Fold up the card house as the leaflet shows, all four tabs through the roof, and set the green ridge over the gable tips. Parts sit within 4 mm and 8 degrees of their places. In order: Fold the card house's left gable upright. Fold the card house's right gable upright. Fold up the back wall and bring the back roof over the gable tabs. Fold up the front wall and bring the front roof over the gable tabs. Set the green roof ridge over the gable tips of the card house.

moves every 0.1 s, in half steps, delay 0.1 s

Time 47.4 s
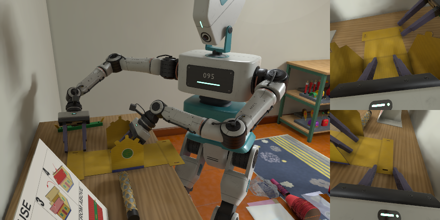C522 R409642490517567428404494472061e436571598 L450643479432570480472500596060e559601453

R508462501490498531500
R511462502489498532500e529516545
R514464502489498532500e531520544
R515466504489498532500
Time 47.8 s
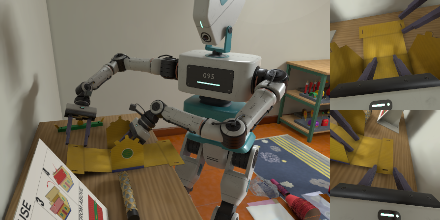C522 R410634491501564423409469473061e442573609 L450643479432570480472500596060e559602453

R516468506490498531500
R519470506490500531500
R521472505490500531500
R522472507489498532500
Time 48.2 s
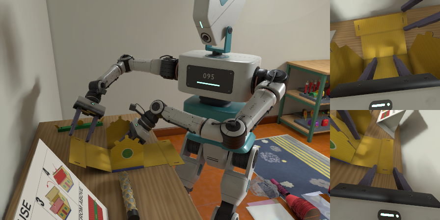C522 R414627492485556418420445477061e449576617 L450643479432570480472500596060e559602453

R525472507490498534500e533522530
R526474506490498534500e537538528
R529476506490498534500
R529478506491498533500
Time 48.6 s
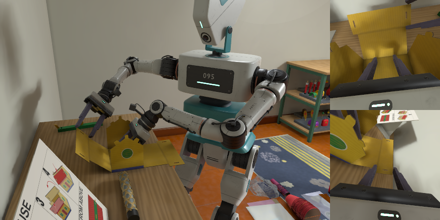C522 R419621494472543414437424482061e456581624 L450643479432570480472500596060e559601453

R523484506493498525500
R515490504495498518500
R508496501497498510500
hold
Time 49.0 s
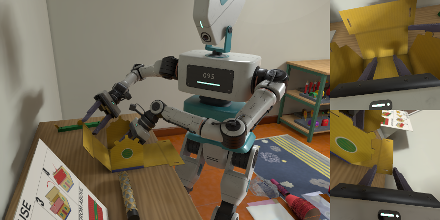C522 R424617495465532412454412487061e465591628 L450643479432570480472500596060e559601453

hold
R499500498500500500515
hold
hold
hold
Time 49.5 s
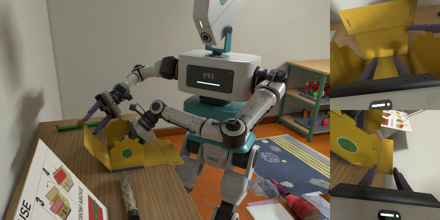C522 R424617495465531412455412487061e465592628 L450643479432570480471500596060e559601453

R500500500
hold
hold
hold
R493500497502500496485
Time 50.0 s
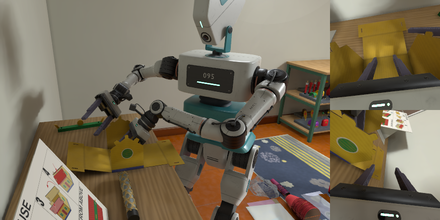C522 R425616495465531412455412487076e465592628 L450643479432570480471500596060e559601453

R485498493506500488468
R474496487512500479500
R463496482515502472460
R462494478514502471476
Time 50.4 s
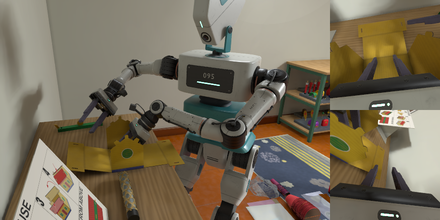C522 R420616493469540414445418482041e459584625 L450643479432570480471500596060e559601453

R463492479514500471483
R463492479515500470500
R467494477516500467496
R475500471514498468500
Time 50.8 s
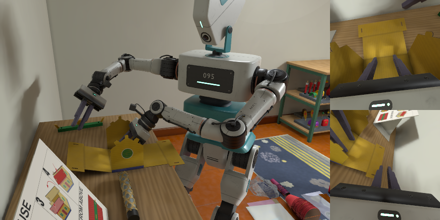C522 R412614488480556420428436473013e448575616 L450643479432570480471500596060e559601453

R483506468513496469496
R486510463511494468500
R488514462510494466500
R489516464510494469500
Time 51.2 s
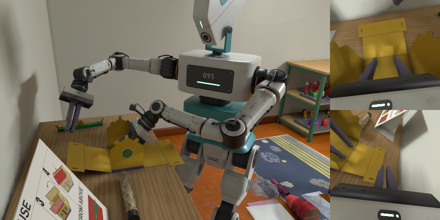C522 R408615481499566425416459465009e438571603 L450643479432570480471500596060e559601453

R487516465511494470491
R489516464513494469500
R490520461510494469500
R488534459507494475500
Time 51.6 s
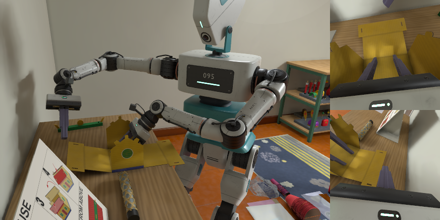C522 R406619473520570431411484458000e432567586 L450643479432570480471500596060e559601453

R490552458505494482500
R492570457501494487500
R492580457499494491500
R493568466498494494500
